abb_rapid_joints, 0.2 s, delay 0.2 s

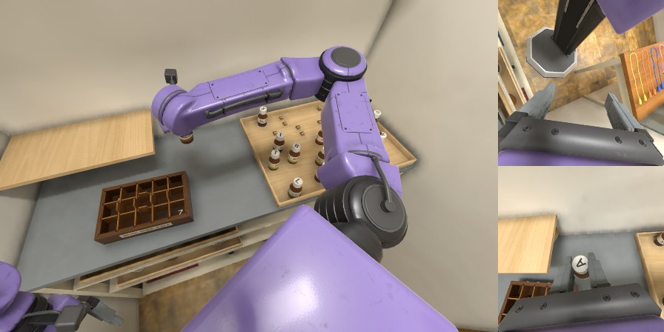R joints 107 53 79 122 -94 -102 -60, 555 -210 241, 67 -22 -71, -30 -95 1, 28. L joints 167 0 10 139 22 -68 66, 239 200 165, -50 1 -86, -54 77 32, 94. Torso joints 736. Base. Head -44 55. Camera 102 -50 641, 41 -40 -82, -69 -72 0
T_ROB_R: MoveAbsJ [107.0,53.4,78.5,122.1,-93.9,-101.7,-59.9], vmax, fine, tool0;
T_ROB_R: g_MoveTo 27.9;
T_ROB_L: MoveAbsJ [166.7,0.0,10.1,138.9,21.6,-67.8,65.8], vmax, fine, tool0;
T_ROB_L: g_MoveTo 94.0;
Set_torso [736.4];
Set_base [0.0,0.0,0.0];
Set_head [-44.0,55.2];

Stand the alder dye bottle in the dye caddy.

T_ROB_R: MoveAbsJ [104.1,34.3,81.4,109.9,-94.5,-98.4,-62.0], vmax, fine, tool0;
T_ROB_R: g_MoveTo 18.6;
T_ROB_L: MoveAbsJ [166.8,0.0,10.0,138.9,21.7,-68.0,65.9], vmax, fine, tool0;
